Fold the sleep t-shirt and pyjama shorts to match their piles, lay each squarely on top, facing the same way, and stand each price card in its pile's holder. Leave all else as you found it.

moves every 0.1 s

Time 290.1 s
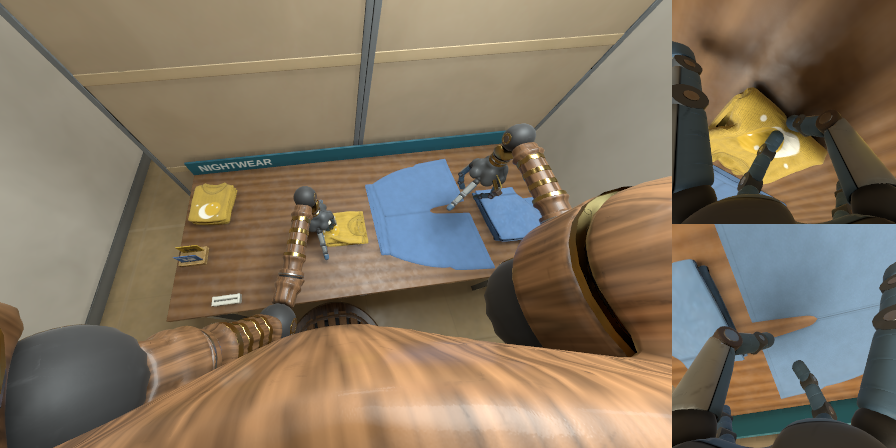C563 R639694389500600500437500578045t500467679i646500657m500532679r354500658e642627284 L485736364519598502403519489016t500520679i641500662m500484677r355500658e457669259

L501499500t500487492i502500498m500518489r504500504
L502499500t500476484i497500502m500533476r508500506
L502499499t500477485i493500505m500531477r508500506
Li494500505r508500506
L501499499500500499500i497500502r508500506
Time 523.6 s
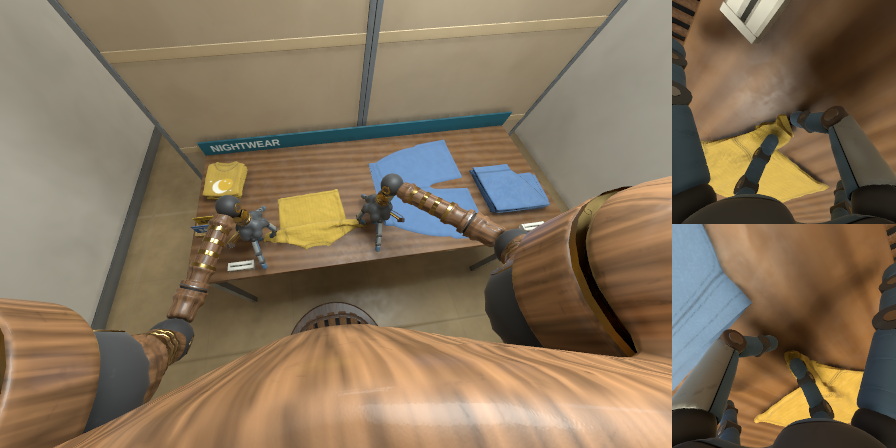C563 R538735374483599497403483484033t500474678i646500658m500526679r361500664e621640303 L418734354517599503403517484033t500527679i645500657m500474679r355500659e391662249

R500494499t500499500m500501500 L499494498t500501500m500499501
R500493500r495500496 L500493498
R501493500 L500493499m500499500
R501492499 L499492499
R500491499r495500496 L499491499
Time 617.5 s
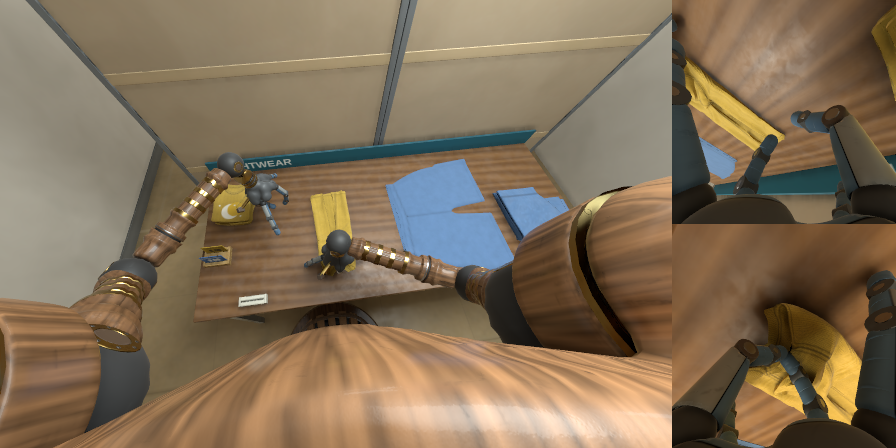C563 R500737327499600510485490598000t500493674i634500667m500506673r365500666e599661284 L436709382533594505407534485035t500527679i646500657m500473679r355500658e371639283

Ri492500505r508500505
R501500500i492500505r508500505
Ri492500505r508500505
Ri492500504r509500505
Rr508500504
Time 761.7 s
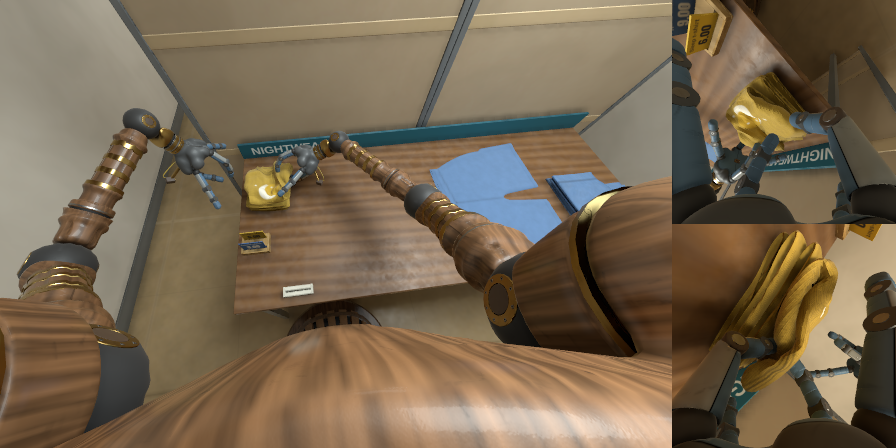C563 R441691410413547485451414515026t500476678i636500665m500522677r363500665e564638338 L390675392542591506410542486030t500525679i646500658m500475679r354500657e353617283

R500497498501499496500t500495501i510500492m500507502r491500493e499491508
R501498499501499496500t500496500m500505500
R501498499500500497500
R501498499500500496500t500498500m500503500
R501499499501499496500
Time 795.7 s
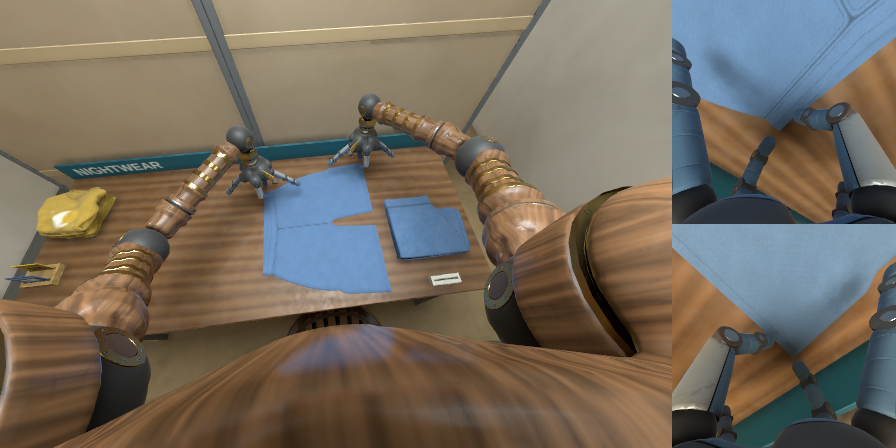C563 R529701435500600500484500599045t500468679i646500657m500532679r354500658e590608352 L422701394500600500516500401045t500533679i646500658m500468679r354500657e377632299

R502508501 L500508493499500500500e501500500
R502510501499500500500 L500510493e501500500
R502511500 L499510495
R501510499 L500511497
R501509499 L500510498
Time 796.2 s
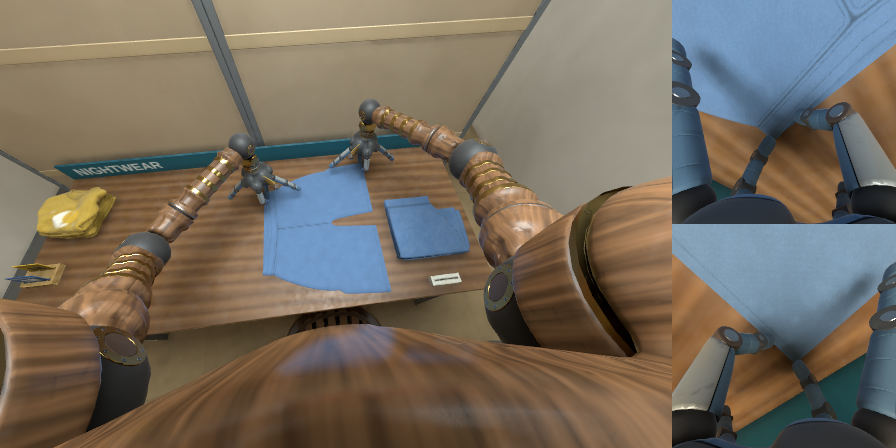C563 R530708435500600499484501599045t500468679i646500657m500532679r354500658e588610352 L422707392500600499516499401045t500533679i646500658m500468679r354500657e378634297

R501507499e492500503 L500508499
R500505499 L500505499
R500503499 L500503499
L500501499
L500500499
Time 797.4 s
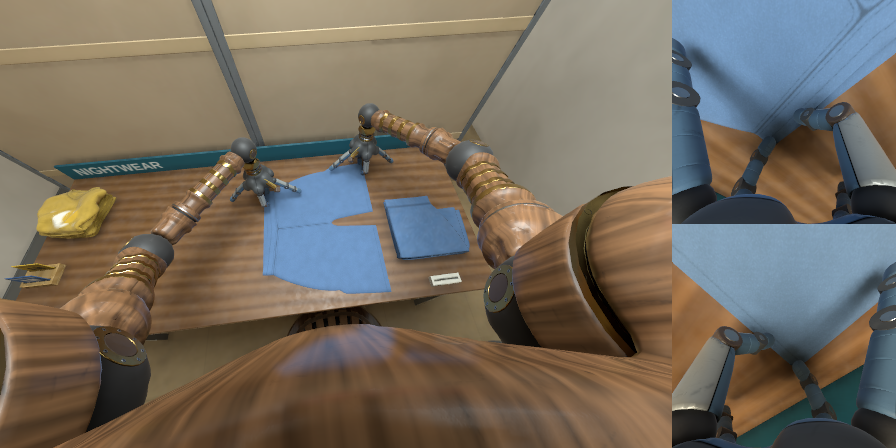C563 R530712435500600499484501599045t500468679i646500657m500532679r354500658e586611352 L421712392500600499516499401045t500533679i646500658m500468679r354500657e379636297

R500503499 L500503499t500499500
hold
hold
R500503498t500503499i499500500m500496499 L501503498t500496499m500504499r501500501
R501503497t500511495i497500503m500484493r505500504 L501503497t500488495i497500502m500516493r505500505
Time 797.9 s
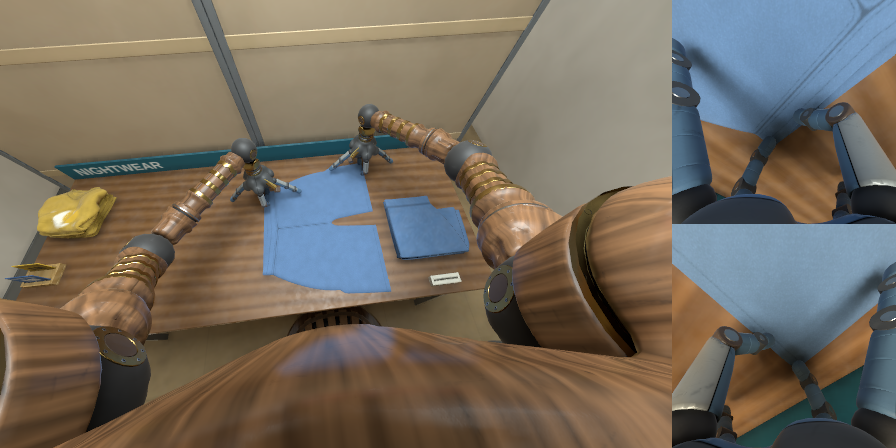C563 R530712436500600499484501599043t500468679i646500658m500531678r354500658e585612353 L421712393500600499516499401043t500532679i646500658m500469678r354500657e379636298

R501503496t500520490i493500506m500471485r507500506 L501503497t500479489i494500505m500529484r508500506
R501502496t500525485i492500506m500465477r508500506 L500502497t500474485i492500506m500535478r508500506
Rt500519489i491500507m500475483r508500506 L500500497500500500500t500481489i492500506m500525484r508500506
R500498496t500511495i493500505m500487493r508500506 L501498496t500491496i492500506m500512494r508500506
R500498496i496500502r508500505 L501498496t500492496i492500506r508500505
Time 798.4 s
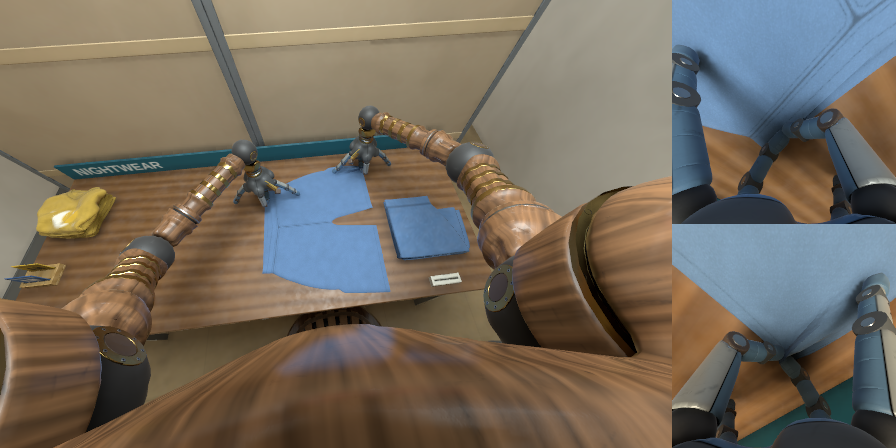C563 R530713434500600499484501599000t500487670i631500670m500507666r365500666e587612351 L422713391500600499516499401000t500510669i636500666m500497664r365500666e379636296

R500499497t500512493i499500501m500485491r508500505 L500499497t500513509i510500492m500480514r489500491
R501499497t500515493i501500499m500484492r508500505 L500500497t500512508m500480514
R501499497499500499500t500515494i504500497m500487495r507500504 L500500497t500509507m500482513r489500491
R501499497t500511495i505500496m500494499r499500500 L500499497499500500500r495500496
R500500497500500500500t500501501i510500493m500504505r487500491 L500500497t500500502m500496504
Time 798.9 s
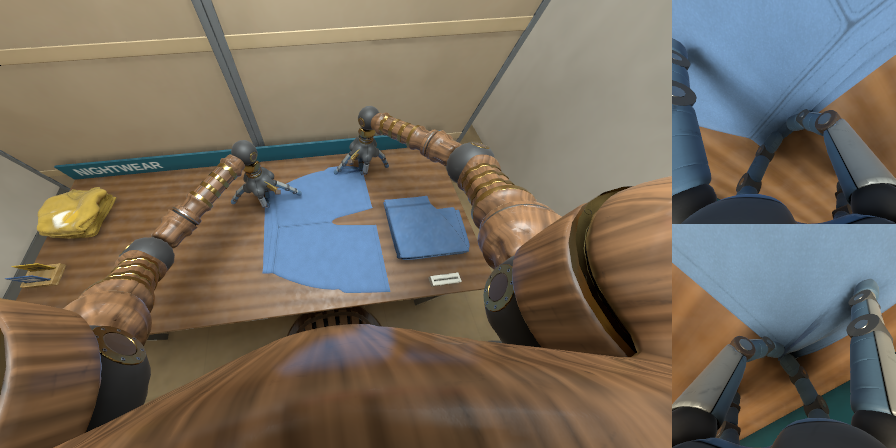C563 R530713433500600498484502599000t500487675i625500673m500505670r375500672e587612351 L422712390500600498516498401016t500518677i645500658m500483677r356500658e379637296

R500501496t500496503i516500488m500513509r481500487 L500501497t500501501
Ri516500488m500512509r484500488 L500502496t500500501m500498503
R501501496m500513508r490500492 L501502496t500498500m500503499r501500501
Rt500498502i512500490m500506504 L501502496t500489495i495500504m500516491r506500505
R501502496499500500500t500502501i508500493m501500500r499500499 L501502496t500480488i492500506m500529480r507500506
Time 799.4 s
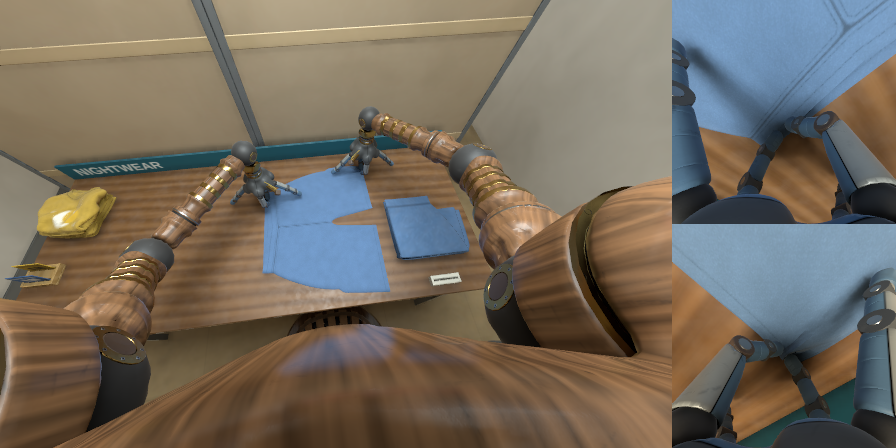C563 R530712432500600499484501599009t500485677i639500664m500514677r355500658e588613351 L422712389500600498516498401007t500514676i645500658m500487676r355500658e379637295

Rt500509496i504500497m500489494r505500504 L500501497499500500500t500477484i492500506m500532475r508500506
R501502496t500517490i498500502m500476484r507500506 L500500497i492500506m500526479r508500506
R501502496t500523483i494500505m500467474r508500506 L501499497t500483488i492500506m500522482r508500506
R501500496t500521485i491500507r508500506 L501499497i492500505r508500505
R500500496499500500500i491500506r508500506 L500499497499500500500i492500505r508500505
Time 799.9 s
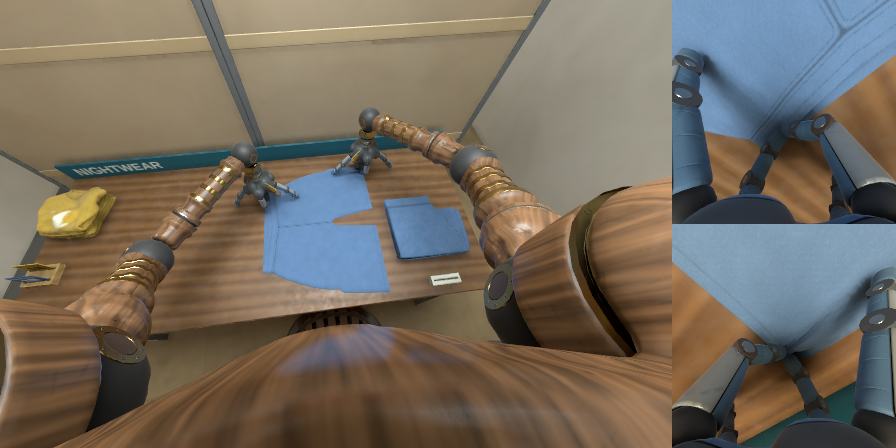C563 R530713431500600498484502599000t500491675i637500665m500511675r363500665e589613350 L422713388500600497516497401000t500508674i632500668m500496671r367500668e379638294

R500500496i493500505r508500505 L500499497i492500505m500523482r508500505
R500500497i494500504r508500505 L500499497t500482487i492500504r508500505
Ri492500505r508500505 Li492500504r509500505
Ri494500503r508500505 Lt500503505i521500485m500491508r480500485
R500500498i496500502r509500505 Lr477500484
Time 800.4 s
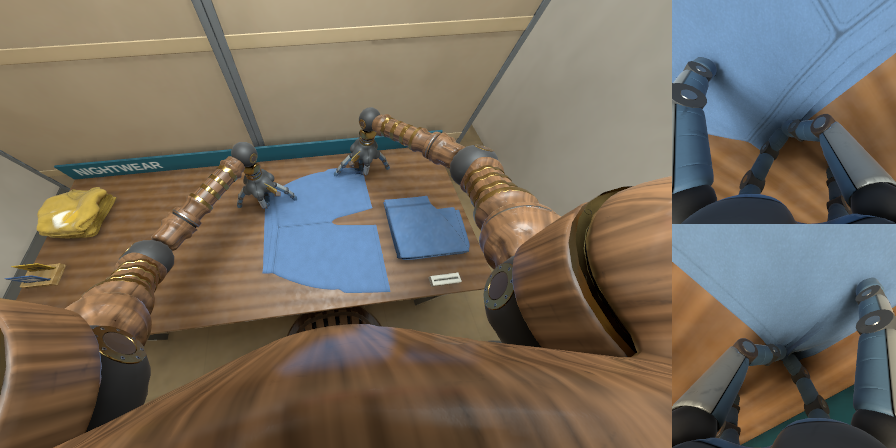C563 R531713430500600497484503599000t500491675i625500673m500511675r375500672e589613350 L422713387500600496516496401000t500509675i625500672m500495672r375500672e379638294

Ri496500502r508500504 Lt500502504m500493507r479500485
Ri495500503 Lt500498502m500499503
Rr504500502 Lt500497501m500501502
Rr503500501 Lt500496501m500502502
Lt500494501m500503501
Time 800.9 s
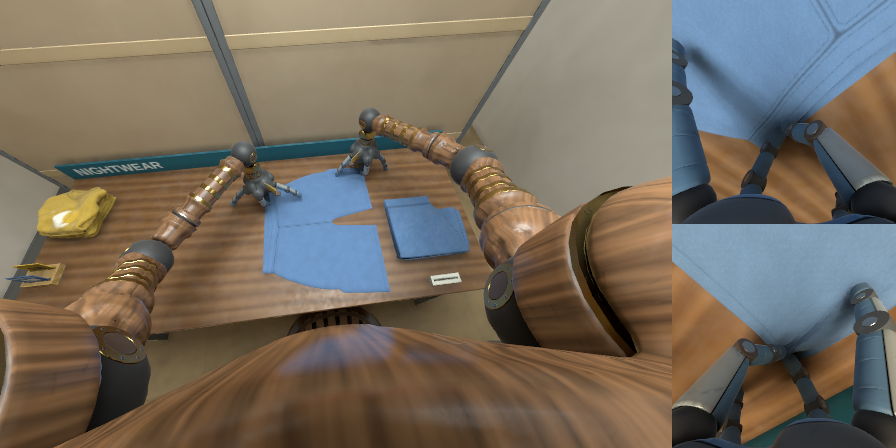C563 R530713430500600497484503599000t500491675i620500676m500511675r383500677e589613350 L422712387500600497516497401000t500507679i646500657m500491678r354500658e379638294

Lm500505502
Lm500506501
Lt500492496m500511497
L500501498t500479489i497500503m500523484r505500504
L501497498t500467480i494500505m500536470r508500506e499496504
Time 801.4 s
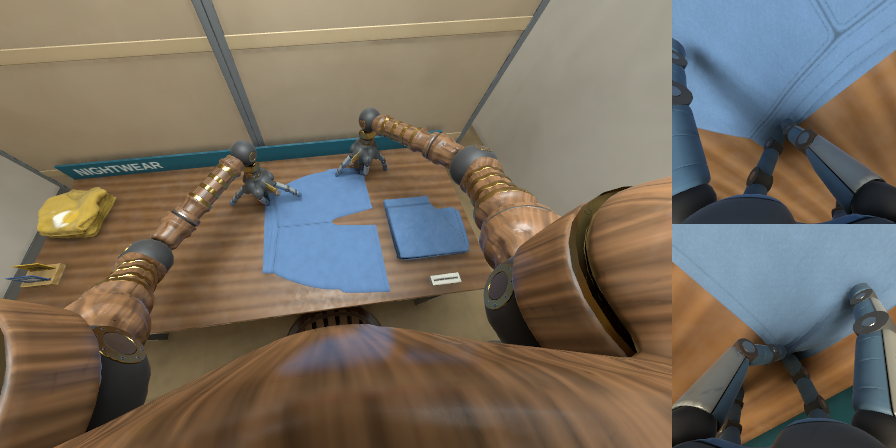C563 R530713430500600497484503599000t500491675i620500676m500511675r385500677e589613350 L422711387500600497516497401000t500508683i645500658m500494681r355500658e378637294

L500495498t500462475i492500506m500543462r508500506
L500493499i494500505m499543464r506500505
L501495500t500474483i499500501m499534474r501500501
Lt500487492i505500497m499517489r495500496
L500500501t500505497i507500494m499497497r492500493
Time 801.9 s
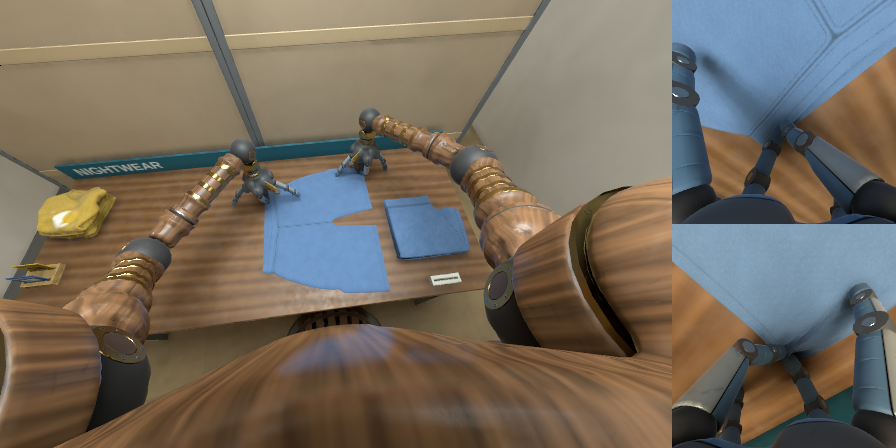C563 R530713430500600497484503599000t500491675i620500676m500511675r385500677e589613350 L422709387500600496516496401000t500506682i640500662m500492681r362500664e378636295

Lt500501497i506500495m500501498r492500494
L500499501t500508500m500496499
L500499501t500501499i505500496m500499500
L500500501t500505499i504500497m500494500
L500500501t500500499i502500498m500498500
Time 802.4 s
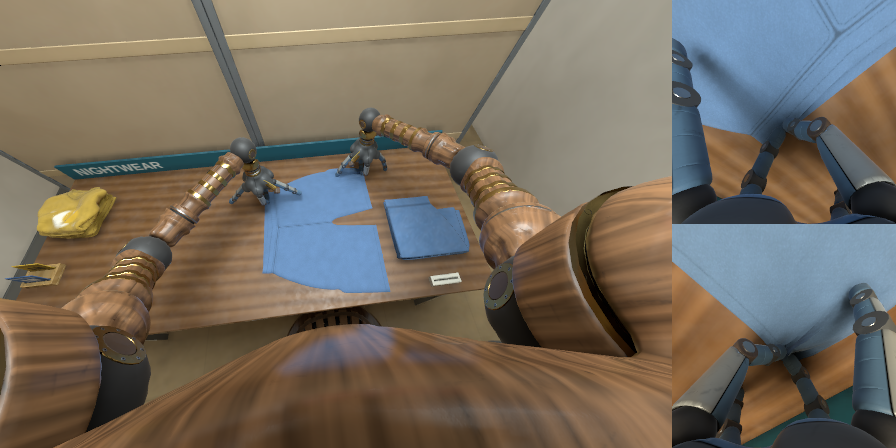C563 R531713430500600497484503599000t500491675i620500676m500511675r385500677e589613350 L422709388500600496516496401002t500511679i646500658m500490679r354500658e378636296

L500500501t500506500m500493500
L500499501t500502500m500497500
L500499501501500500500t500507500m500492500
L500500501t500502500m500497501
L500500501t500507500m500493500
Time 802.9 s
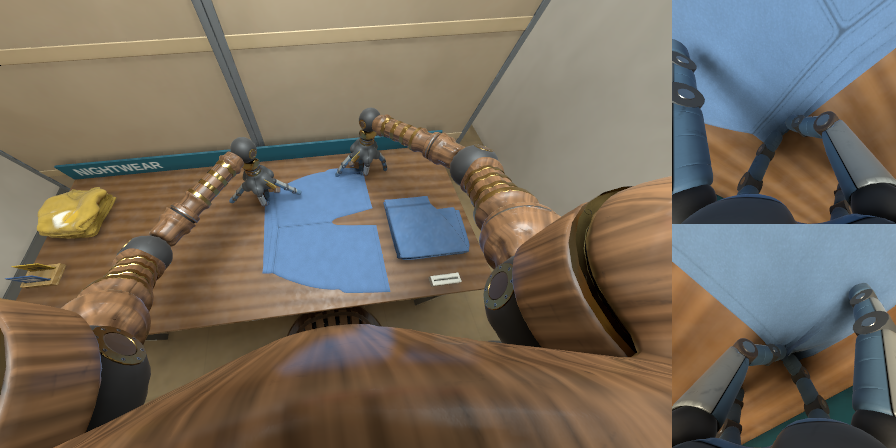C563 R531713430500600497484503599000t500491675i620500676m500511675r385500677e589613350 L422710389500600497516497401017t500518679i644500659m500482679r354500658e378636296

L500499501t500502500m500498500
L500499501t500507500m500493500
L500500501t500502500m500497500
L500500501t500507500m500493500
Lt500510500m500489500
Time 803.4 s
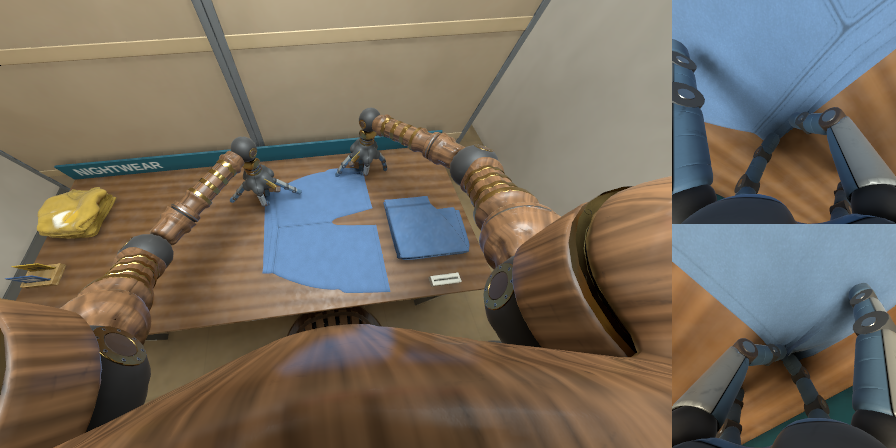C563 R531713430500600497484503599000t500491675i620500676m500511675r385500677e589613350 L422710390500600497516497401029t500524679i644500659m500476679r354500658e379635297

L500499500
hold
hold
hold
hold
L500501499
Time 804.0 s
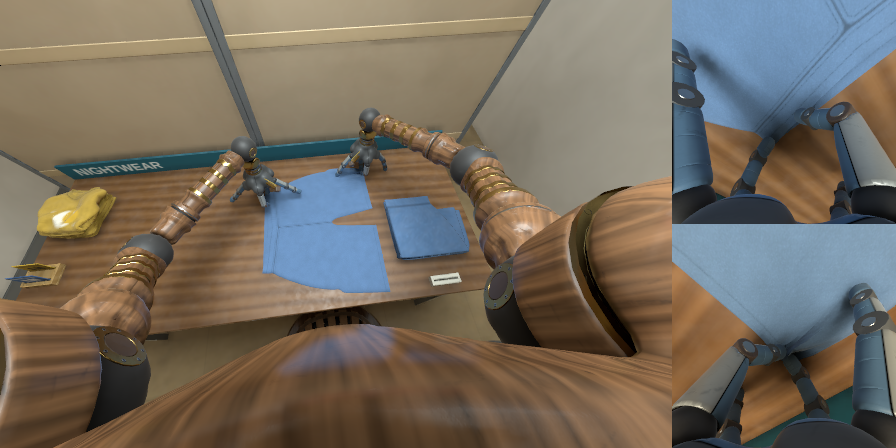C563 R531713430500600497484503599000t500491675i620500676m500511675r385500677e589613350 L422710391500600497516497401048t500534679i644500659m500466679r354500658e379635297

L500502499
L500504499
L500505499
L500505499
L500503499
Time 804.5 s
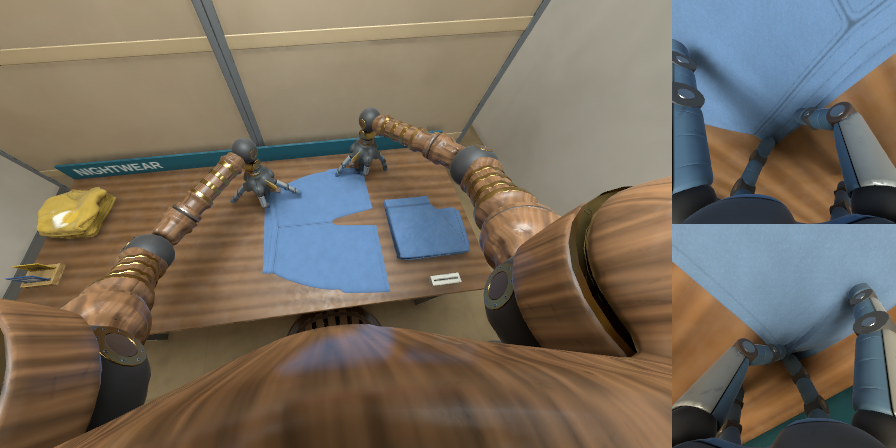C563 R530713430500600497484503599000t500491675i620500676m500511675r385500677e589613350 L422712391500600497516497401047t500534679i644500659m501467678r354500658e379636297

L501503498m499499501
hold
hold
L501503497t500498500m499500501
L501503496500500500500t500492497i501500499m500509497r501500501
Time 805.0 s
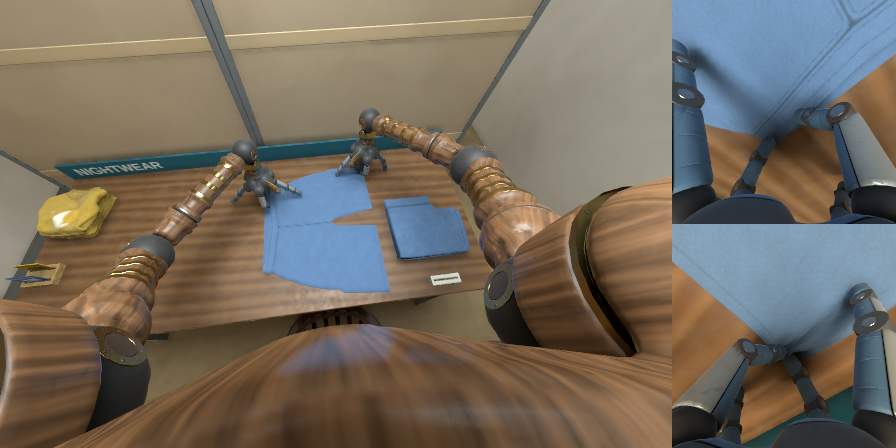C563 R530713430500600497484503599000t500491675i620500676m500511675r385500677e589613350 L422712391500600498516498401045t500532679i644500659m500468678r354500658e379636297

L501503496t500482492i497500502m500523489r504500504
L500502496t500474485i494500505m500535479r508500507
L500501497t500478487i492500506m500531481r509500508
L500499497t500487493i494500505m500518489r508500507
L500499497i496500503m500512494r508500506
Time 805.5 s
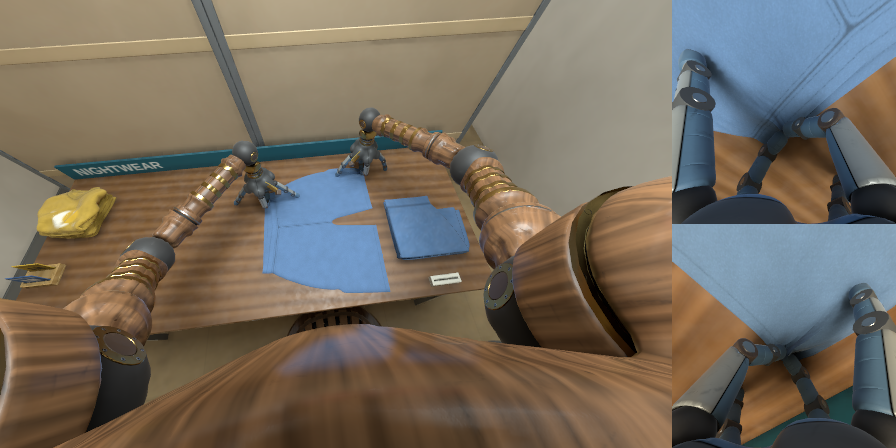C563 R530713430500600497484503599000t500491675i620500676m500511675r385500677e589613350 L422713389500600498516498401000t500512670i632500669m500494666r364500666e379637296

L500499497t500490495i498500501m500513493r507500505
L500499497t500488495i498500501m500513495
L500499497499500500500t500488495i498500501m500510497
L501499496t500492497i504500498m500504501r495500496
Lt500501502i511500492m500493506r491500494
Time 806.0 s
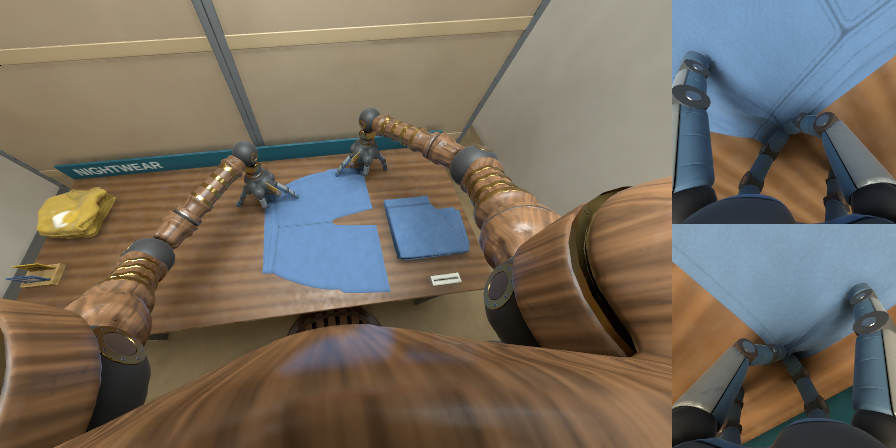C563 R530713430500600497484503599000t500491675i620500676m500511675r385500677e589613350 L423713388500600497516497401000t500513674i631500669m500495669r372500672e379637295

L500499497t500507504i516500488m500485510r483500487
L500499497t500508504i511500491m500484510
Lt500508503i507500493m500488506r490500492
Lt500506502m500491504r495500495
Lt500505502m500491504r497500497
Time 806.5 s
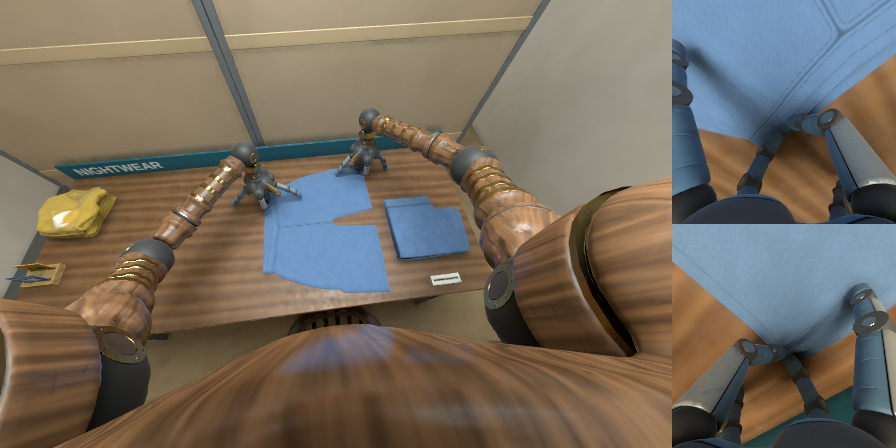C563 R530713430500600497484503599000t500491675i620500676m500511675r385500677e589613350 L422712388500600497516497401018t500520678i645500658m500483677r357500661e379638295

Li502500499m500491504r497500497
Li501500500m500490504r495500496
L500500499m500489505
L500496499m500489505
L500492499t500502501m500489505r499500499
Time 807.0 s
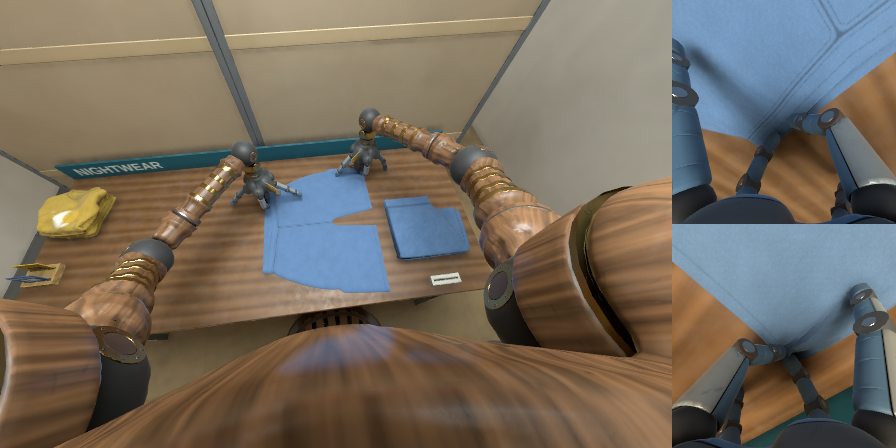C563 R530713430500600497484503599000t500491675i620500676m500511675r385500677e589613350 L422711387500600497516497401028t500523679i646500657m500476680r354500657e379637294

L500492499t500500501m500493503e498494505
L500494501t500501500m500497500
L500497503t500500499m500503497
L501499505t500502499m500503497
L500499506
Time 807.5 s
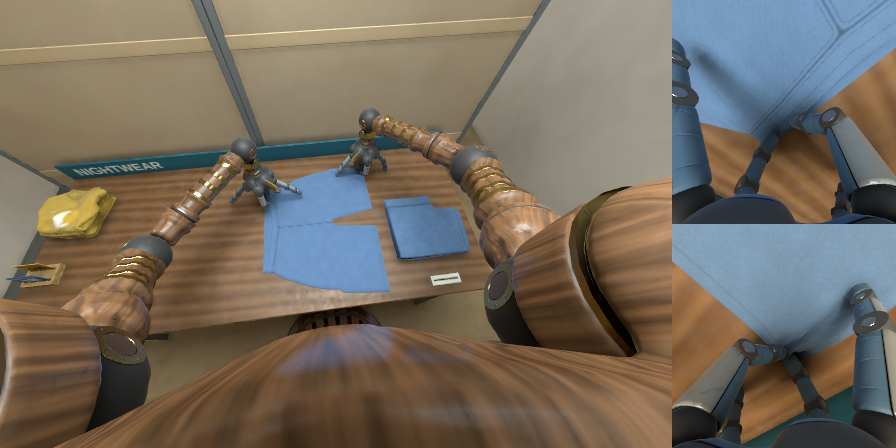C563 R531713430500600497484503599000t500491675i620500676m500511675r385500677e589613350 L423709389500600497516497401030t500524679i646500657m500474679r354500657e378636296

L499500506t500504500m500498499
L499500506500500500500
L500500506t500505500m500496500
L500499506
L499499505500500500500t500504500m500495500
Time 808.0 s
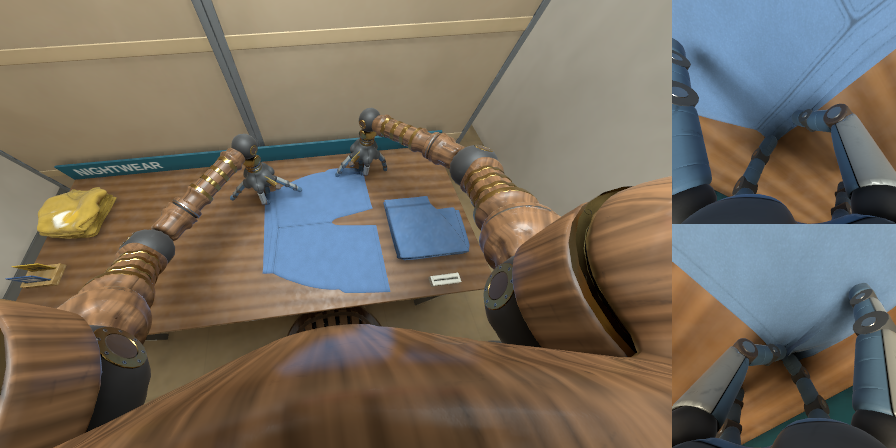C563 R530713430500600497484503599000t500491675i620500676m500511675r385500677e589613350 L422710393500600496516496401040t500530679i646500657m500471679r354500657e380634300

L499500505t500503500
L500500505t500504500m500495500
L500500506
L500500504499500500500
L500499501t500501500
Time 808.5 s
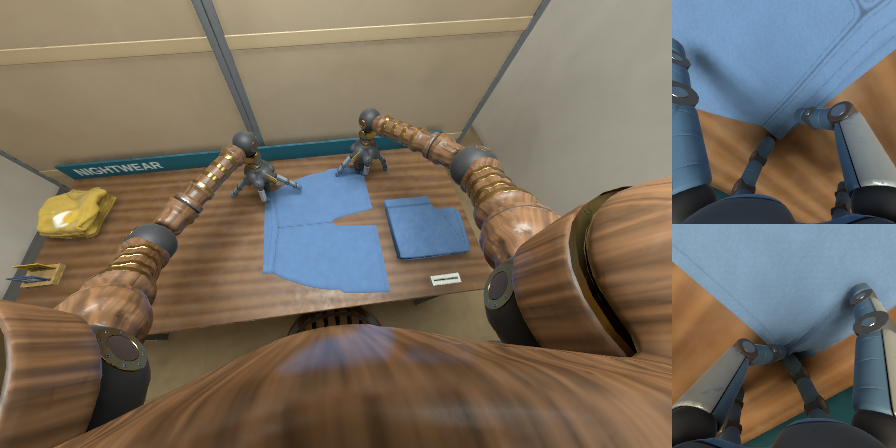C563 R530713430500600497484503599000t500491675i620500676m500511675r385500677e589613350 L422710396501600495516495401049t500534679i646500657m500466679r354500657e381632303

hold
L500499499501500500500
hold
hold
L500501499
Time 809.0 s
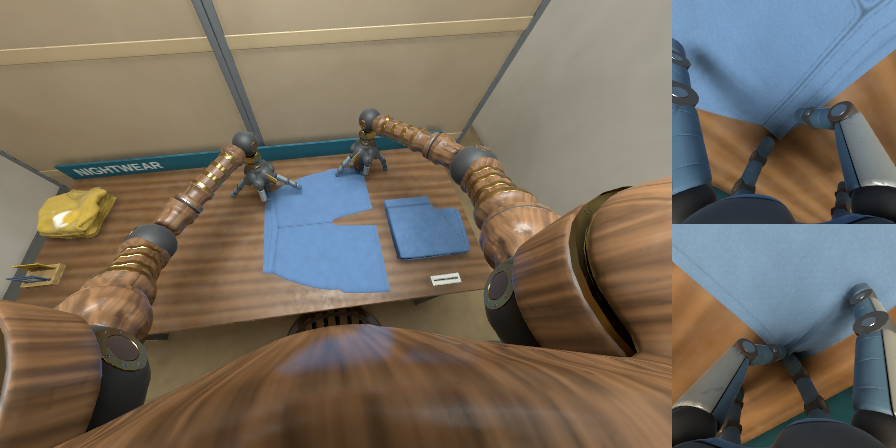C563 R531713430500600497484503599000t500491675i620500676m500511675r385500677e589613350 L422710396501600496516496401050t500535679i646500657m500465679r354500657e381632303

L500503499
L500505499
L500506499
L501505499
L501503499
L500503498
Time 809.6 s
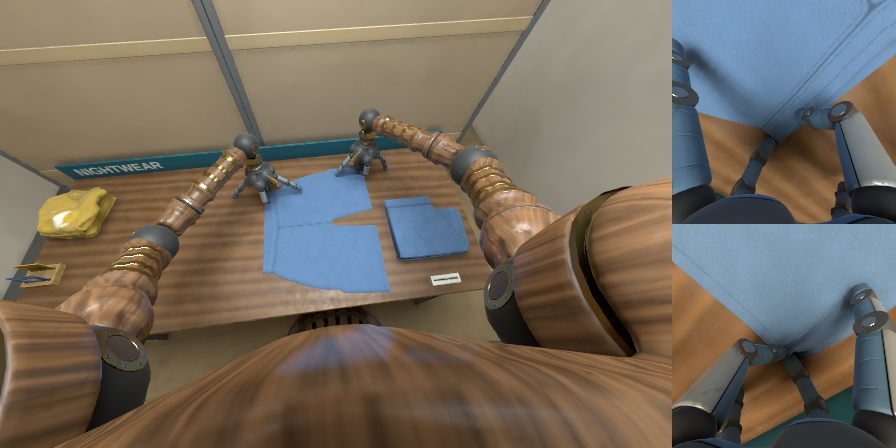C563 R530713430500600497484503599000t500491675i620500676m500511675r385500677e589613350 L422712397500600496516496401049t500535679i646500657m500466678r354500657e382633303

L500503498
hold
Lm501498501
Lt500498500m501500501
L501503497t500493497i498500502m500509496r503500502
Lt500484493i495500505m500522490r506500505
L501503496499500500500t500476488i492500506m500534481r508500506
L500501497t500478488i492500507m500530481r508500506
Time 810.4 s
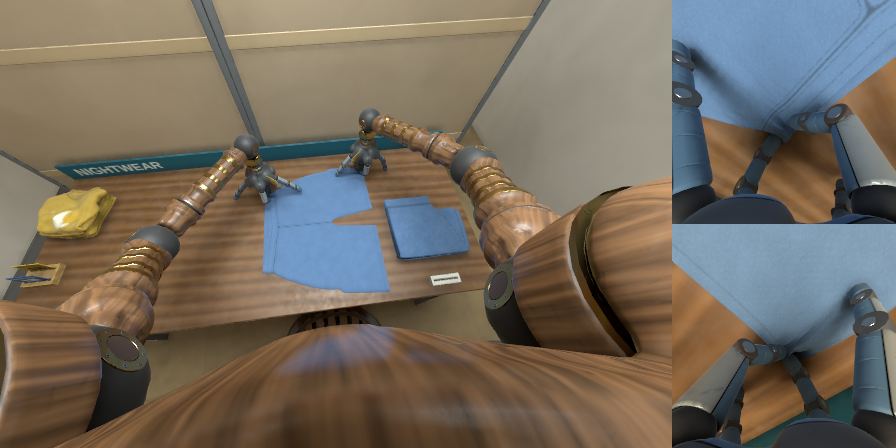C563 R530713430500600497484503599000t500491675i620500676m500511675r385500677e589613350 L422713396500600495516495401015t500520672i641500662m500485669r359500662e382634302

L500499497t500485492i492500506m500520488r508500506
L500498497t500493497i492500506m500509497r508500506
L500499497i492500506r508500505
L500499497t500491496i492500505m500509497r508500505
L501499497499500500500t500491498i493500504m500505501r508500505
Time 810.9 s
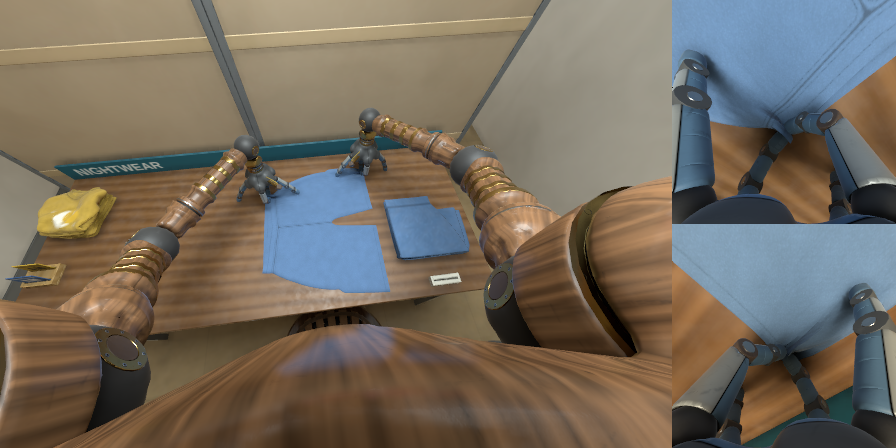C563 R530713430500600497484503599000t500491675i620500676m500511675r385500677e589613350 L422713395500600495516495401000t500515672i630500670m500496665r371500670e382634301

L501499497t500491498i497500502m500502503r507500504
Lt500495499i505500497m500497505r499500499
L500500497t500502500i514500490m500488507r486500491
Lt500509504i516500488m500482509r484500489
Lt500511505i514500489m500483508r485500489
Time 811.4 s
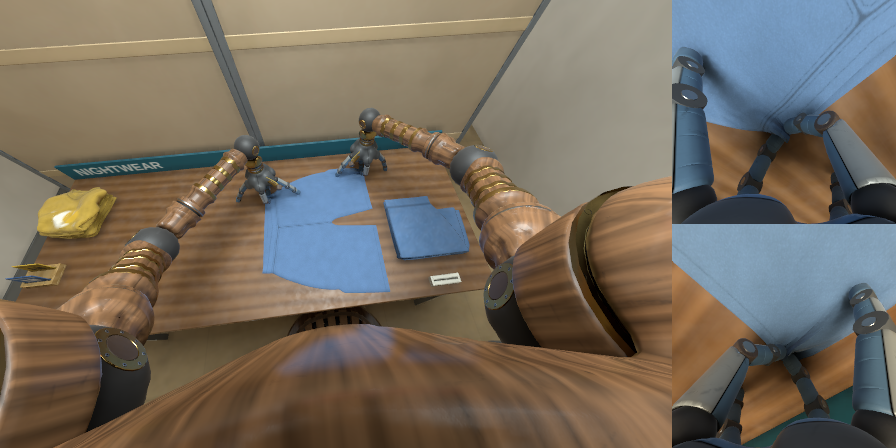C563 R530713430500600497484503599000t500491675i620500676m500511675r385500677e589613350 L422713394501600494516494401010t500515675i637500665m500485675r365500666e382634301

Lt500511505i509500493r489500491
Lt500510503r493500495
Lt500509502m500493503r496500497
hold
Lm500492503
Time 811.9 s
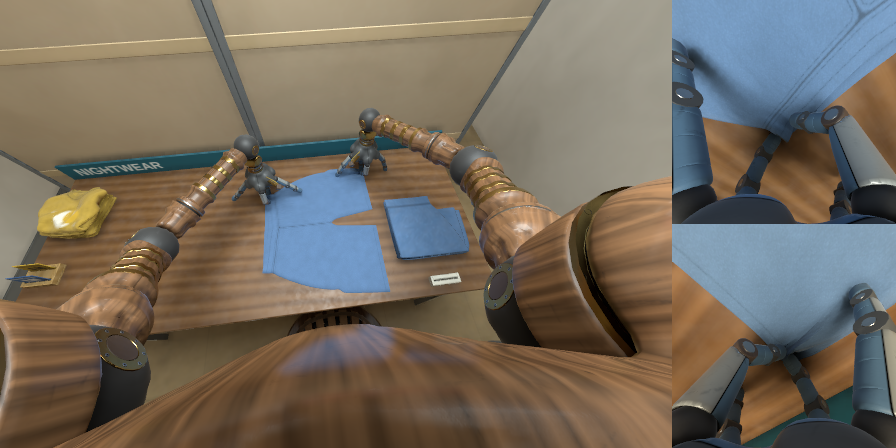C563 R530713430500600497484503599000t500491675i620500676m500511675r385500677e589613350 L422713394501600494516494401026t500525677i645500659m500479677r356500659e382634302

Lt500502500m500498501
Lt500494498i498500501m500508497r500500499
L500502498t500485493i496500504m500521488r502500502
L500502497499500499500t500477487i493500506m500532478r504500504
L500500497t500480488i493500505m500529479r506500504
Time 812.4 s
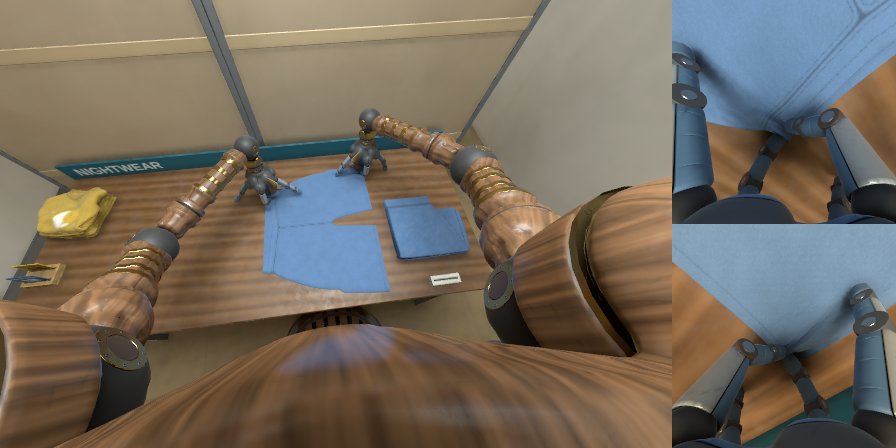C563 R530713430500600497484503599000t500491675i620500676m500511675r385500677e589613350 L422713393501600493516493401001t500514672i640500663m500493670r361500664e382634301

L501499497i492500506m500521485r507500505e499496505
L501499497i493500505r508500506e500497505
L499499498499500500500t500485490i492500505m500521484r508500505
L500500497t500483490m500522484
L500499497499500500500t500482489i494500503m500523484r502500501
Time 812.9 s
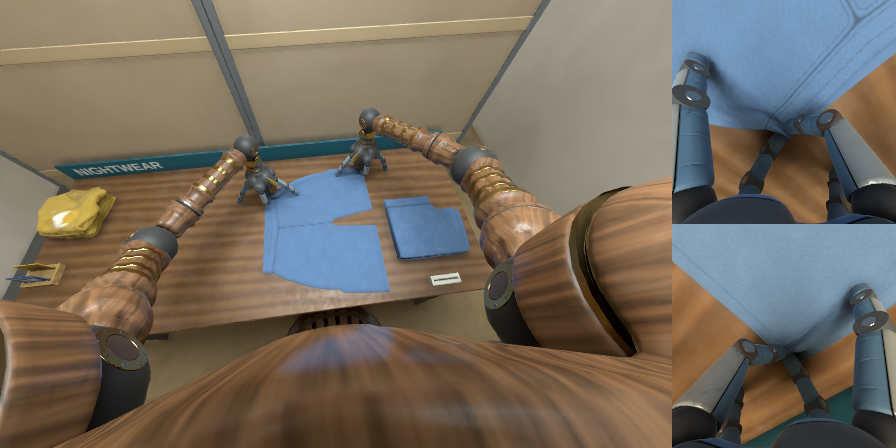C563 R530713430500600497484503599000t500491675i620500676m500511675r385500677e589613350 L423713393501600492516492402000t500514673i628500671m500494670r373500672e381634301

L501499497499500500500t500482489i494500503r505500502
L500500497499500500500t500481488i494500503m500524482r506500503
L500500497499500500500t500480487i494500503m500525481
L501500497498500500500i494500503r506500503
L501500497i495500502m500526480r505500502
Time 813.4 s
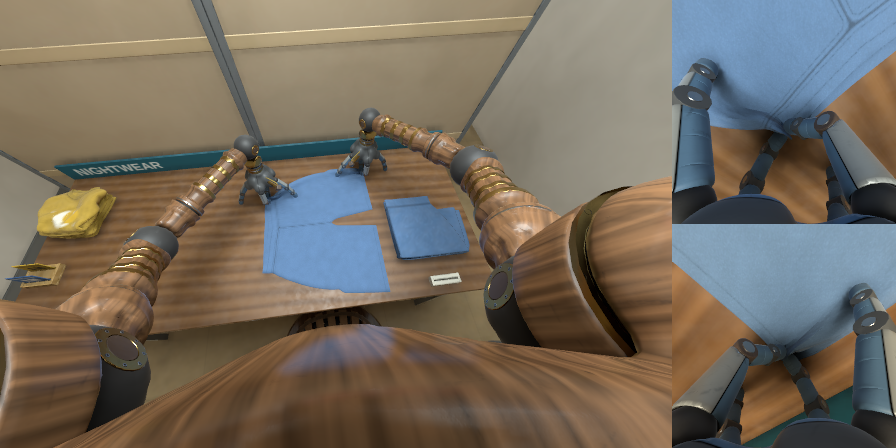C563 R530713430500600497484503599000t500491675i620500676m500511675r385500677e589613350 L423713391501599489516489402000t500513675i620500675m500493672r380500675e382633302

L501500497498500499500i496500502
L500500497498500499500r503500501
L500500497498500500500
L500500497498500500500
hold
